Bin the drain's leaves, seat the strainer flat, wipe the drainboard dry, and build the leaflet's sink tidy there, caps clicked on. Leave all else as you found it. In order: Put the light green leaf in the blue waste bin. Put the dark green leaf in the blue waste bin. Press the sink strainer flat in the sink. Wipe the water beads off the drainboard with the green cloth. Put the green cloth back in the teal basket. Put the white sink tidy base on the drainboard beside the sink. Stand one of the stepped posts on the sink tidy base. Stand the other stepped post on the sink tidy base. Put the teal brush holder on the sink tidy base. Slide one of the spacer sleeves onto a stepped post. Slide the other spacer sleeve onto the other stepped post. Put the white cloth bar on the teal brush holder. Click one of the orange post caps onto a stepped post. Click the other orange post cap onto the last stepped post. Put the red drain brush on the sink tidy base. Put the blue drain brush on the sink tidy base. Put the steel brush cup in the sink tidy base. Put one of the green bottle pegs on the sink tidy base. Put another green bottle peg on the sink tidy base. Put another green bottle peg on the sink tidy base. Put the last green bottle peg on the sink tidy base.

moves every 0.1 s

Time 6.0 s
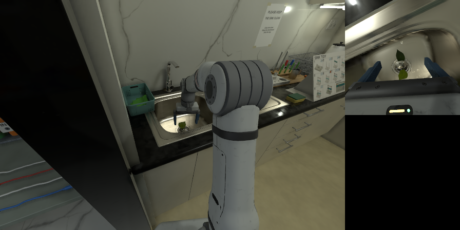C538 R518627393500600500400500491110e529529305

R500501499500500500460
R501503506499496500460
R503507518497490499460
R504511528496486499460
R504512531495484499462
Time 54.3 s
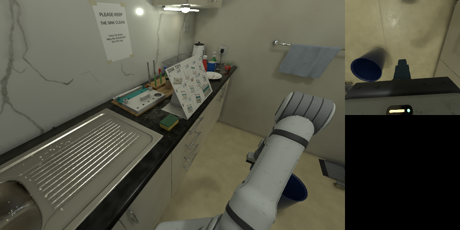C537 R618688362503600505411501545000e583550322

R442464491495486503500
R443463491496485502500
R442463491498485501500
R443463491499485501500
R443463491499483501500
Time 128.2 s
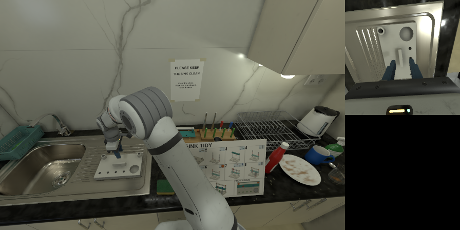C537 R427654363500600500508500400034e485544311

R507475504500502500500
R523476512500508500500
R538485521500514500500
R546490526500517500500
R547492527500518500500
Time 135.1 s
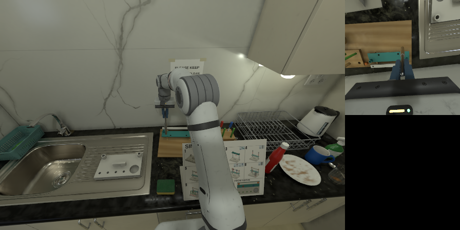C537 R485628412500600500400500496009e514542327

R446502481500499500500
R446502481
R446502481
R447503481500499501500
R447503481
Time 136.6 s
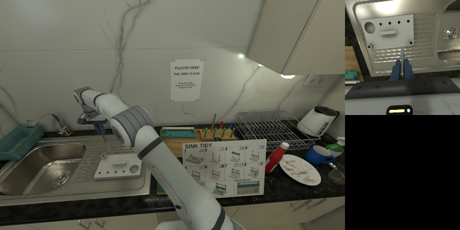C537 R399632381500600499400500493009e470566321

R468501488
R484499494
R495499498
hold
hold
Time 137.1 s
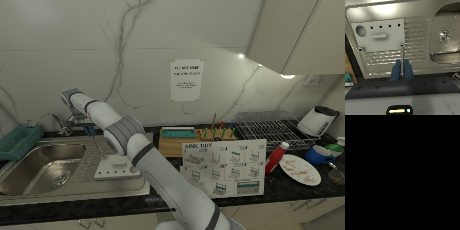C537 R390632377499600499400499492009e464573321

R500509500
R500518500501500499500
R499520501
R499516500
R500513500
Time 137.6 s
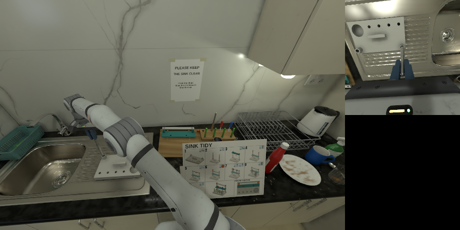C537 R390640378500600500400500492009e463574321

R501512500
R500516500
R499521500
R500522500
R500519500
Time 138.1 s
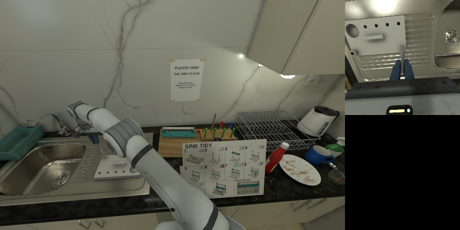C537 R390650377500600500400500492009e462576321

R500511501
hold
hold
R499501500500500501512
hold
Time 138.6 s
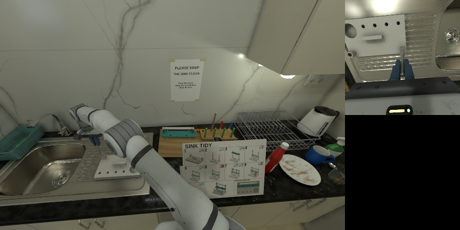C537 R390652378500600500400500492012e462577322

R499500500
hold
hold
hold
hold
hold
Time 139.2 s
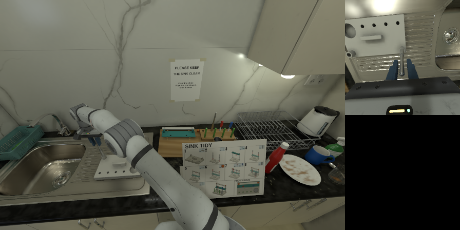C537 R390652378499600500400499492021e463577322

R500484500
R502468500500500500513
R508457502
R518457505
R532468511
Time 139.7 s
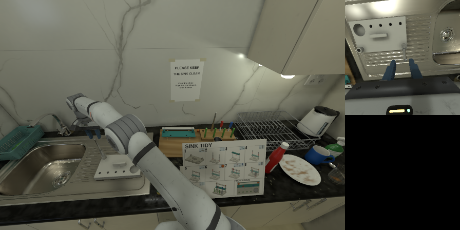C537 R393636379499600500400499492034e466570321

R545482514500501499500
R552492516
R552496517
R552498517
R553498516500501500500
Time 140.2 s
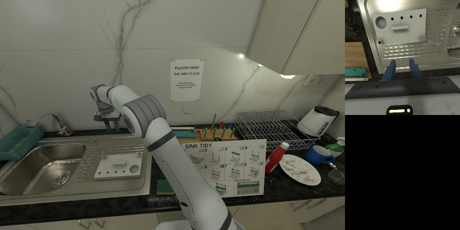C537 R419631388500600500400500493034e482553321

R553498516
R552498516
R552498517
R552498517500501499500
R553497517
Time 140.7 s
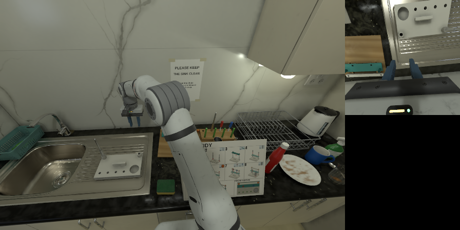C537 R448630397499600500400499495034e497544322

R553498517
R552498517
R552498516500501500500
R552497516
R553497517
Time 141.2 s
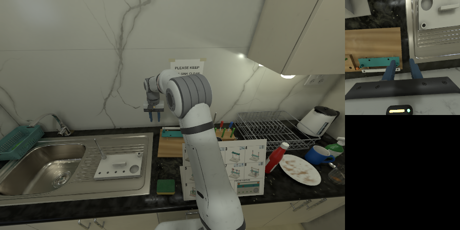C537 R476629406499600500400499496034e511541324

R553498517
R553499517500501499500
R552498517
R552498517
R552498516
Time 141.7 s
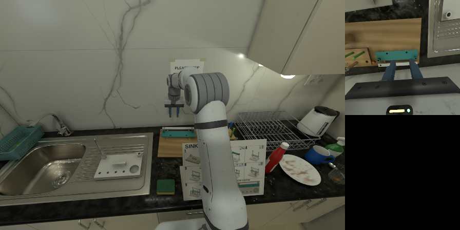C537 R504628416499600500400499496034e522541329

R553498516500501500500
R553498517
R552498517
R552498517500501499500
R552498517
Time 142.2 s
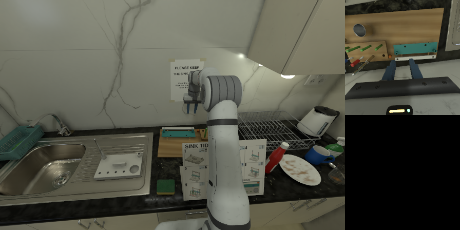C537 R533627425499600500400499498034e534545335

R553498516
R553498517
R552499517501501500500
R551503516
R548513515500501499500
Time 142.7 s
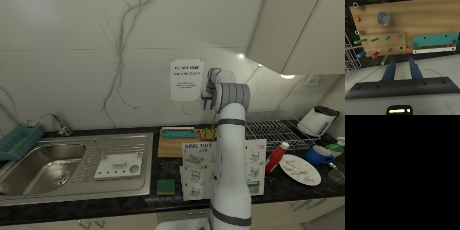C537 R561627434499600500400499499034e547555343

R542523513
R530527510
R519524506
R509514502
hold
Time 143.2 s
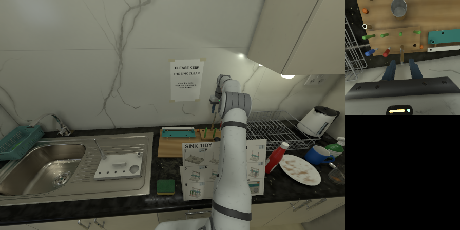C537 R575638439500600500400500499034e554565349

hold
hold
hold
hold
R500512500
R500525500
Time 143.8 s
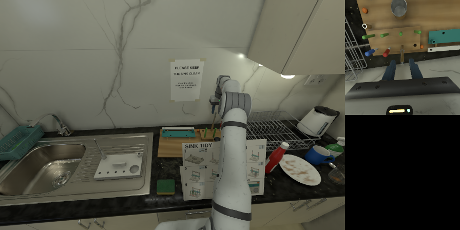C537 R575640439500600500400500499034e554565350

R500528500
R500521500
R500511499
hold
hold
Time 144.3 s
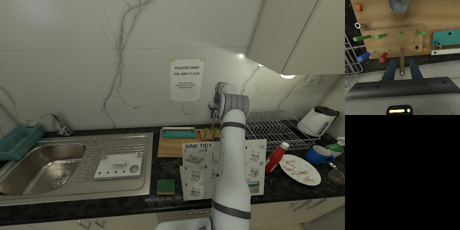C537 R575650439500600500400500499034e554568351

R500500500500500500466
R500500500
hold
hold
hold
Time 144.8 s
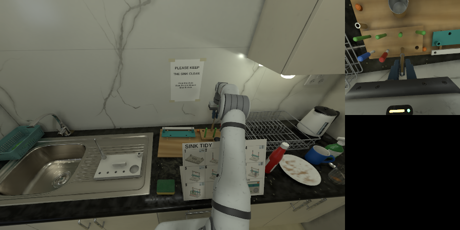C537 R575650439500600500400500499011e554568351

hold
hold
hold
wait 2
R500484499
R500466499
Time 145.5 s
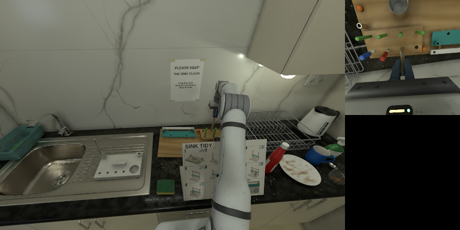C537 R575645438500600500400500499009e554567350

R497452498
R491450496
R476460490
R460475483500499500500
R451489479
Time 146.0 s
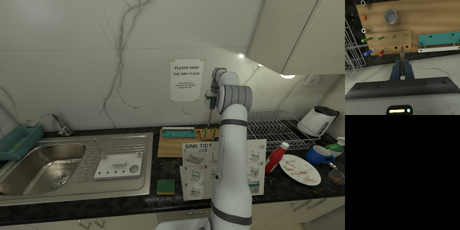C537 R563626433500600500400500499009e549556343

R449498478500499500500
R449503477
R448503477499499501500
R447503477
R448503478500499501500
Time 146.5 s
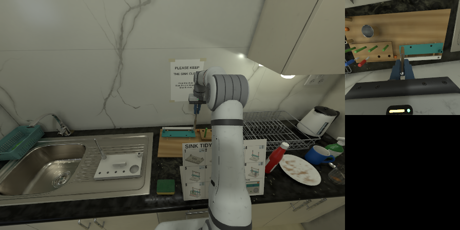C537 R535627421500600500400500497009e536543332

R448503478
R448502477500499500500
R448503478
R448503478
R448503478500499501500
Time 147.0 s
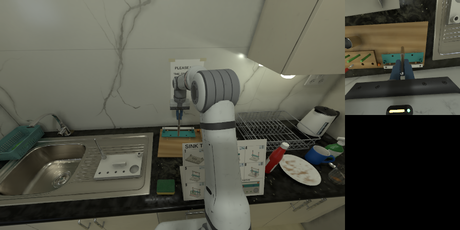C537 R507629409500600501400500496009e525537324

R448502478
R448503477499499500500
R448503478499499500500
R448503478500499501500
R449502478500499501500
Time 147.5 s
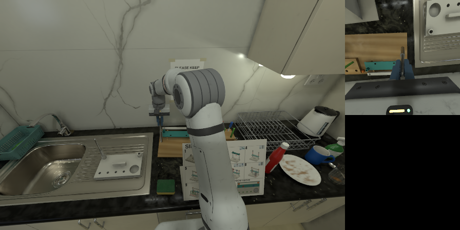C537 R479631397500600500400500494009e514535318

R449502477
R448503478500499500500
R448503478
R450502479500499501500
R459501482
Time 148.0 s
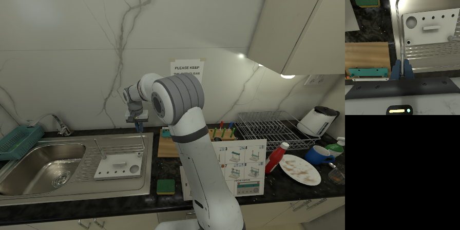C537 R452632385500600500400500492009e502537315

R470501487
R484500493
hold
R500499500
hold
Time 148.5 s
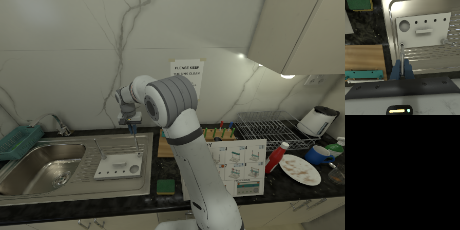C537 R445632382499600500400499492009e498538314

R500501500
R500509499
R501517499
R501519499
R501517500
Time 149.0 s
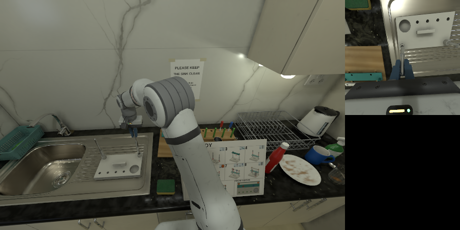C537 R446639382500600500400500492009e497539315

R500513500
R500511500
R500515500
R500521500
R500522500
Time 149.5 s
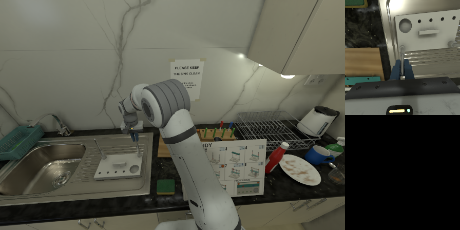C537 R446648382500600500400500492009e495542318

R499519500
R499511500
R500504500
hold
hold
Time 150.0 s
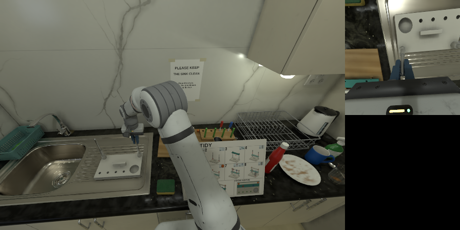C537 R446652382500600500400500492009e494544319

R500501501500500500512
R500500500
R500500500500500500500
hold
hold
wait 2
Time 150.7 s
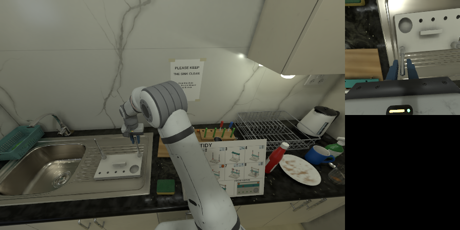C537 R446652382500600500400500492021e494544319

R500485500
R500469500
R502458501
R504457502500499500540
R508467506500496500540
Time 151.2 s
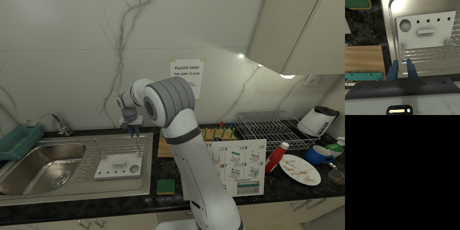C537 R446636383500600500400500492021e498539315

R512481509500492500540
R516496512500488499540
R519505515500484499537
R522512516500482500500
R525516518500482500500
